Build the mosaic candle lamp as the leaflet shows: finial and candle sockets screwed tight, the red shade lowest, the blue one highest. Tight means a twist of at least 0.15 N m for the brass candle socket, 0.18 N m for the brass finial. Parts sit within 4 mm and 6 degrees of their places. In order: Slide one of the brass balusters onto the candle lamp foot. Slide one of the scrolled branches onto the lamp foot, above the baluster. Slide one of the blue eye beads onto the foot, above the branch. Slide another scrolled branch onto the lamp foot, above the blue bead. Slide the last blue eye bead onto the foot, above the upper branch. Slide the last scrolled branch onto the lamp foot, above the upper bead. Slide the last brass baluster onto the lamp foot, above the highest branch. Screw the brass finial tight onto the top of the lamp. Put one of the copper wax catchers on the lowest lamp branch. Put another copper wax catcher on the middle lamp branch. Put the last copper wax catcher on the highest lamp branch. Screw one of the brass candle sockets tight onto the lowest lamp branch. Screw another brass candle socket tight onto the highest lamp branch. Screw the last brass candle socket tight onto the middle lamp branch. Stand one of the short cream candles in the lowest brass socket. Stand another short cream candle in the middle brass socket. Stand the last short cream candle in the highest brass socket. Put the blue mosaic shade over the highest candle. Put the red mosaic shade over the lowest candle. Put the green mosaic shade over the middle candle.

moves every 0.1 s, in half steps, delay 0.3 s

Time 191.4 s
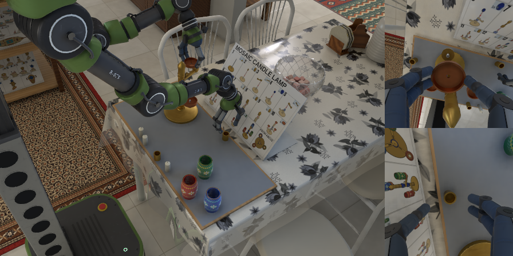C546 R545761507497598482416488447066t500458645i512541647m488541647e472675451 L507719555500600500568500427051t500534645i512466646m488467647e418677529

Rt500509500i500492500m500492500 L509500511
R498500498t500512500i500488500m500488500 L519502523
R496510498t500512500i500488500m500488500 L526504532502500502500
R497524496t500502500i500499500m500498499 L524508529
R497534494t500506499i500495499m500495499 L517508522
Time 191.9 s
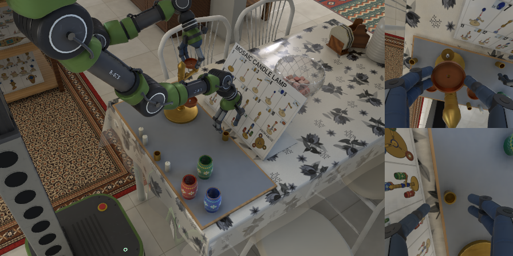C546 R545761507497598482416488447064t500459645i512540647m488540647e472675451 L507719555500600500568500427051t500534645i512466646m488467647e418677529

R497540492t500501500i500499500m500499500 L507510511
R497536492t500506499i500494499m500494499 L500510502
R495530491500500498500t500501500i500498500m500498500 L498510500
Rt500503500i500498500m500497500 L498510498
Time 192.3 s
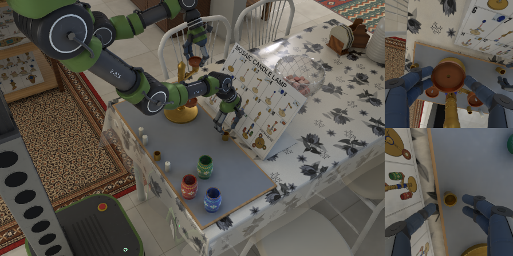C546 R545765506497598482416488447045t500469645i512531647m488531646e473674452 L512721561499600501568501426051t500534645i512466646m488467647e423673533

R497506496t500507498i500495499m500494499 L498510498
Rt500501500i500499500m500499500 L498510498
Rt500498501 L498512500
Ri500502501 L498514500
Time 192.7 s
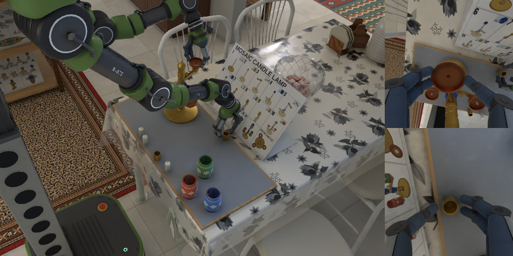C546 R544771505497598482416488447037t500473645i512527646m488527646e475672454 L512723561499600501568501427051t500534645i512466646m488467647e424672533

Rm500502501 L496514499
hold
hold
L498500498
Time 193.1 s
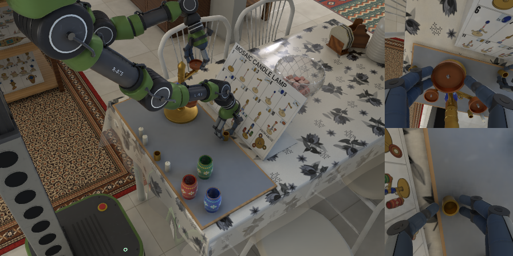C546 R544771505498598482416488447035t500474645i512526646m488525646e475672454 L512725561499600501568501427051t500534645i512466646m488467647e424673533

hold
hold
hold
hold
hold
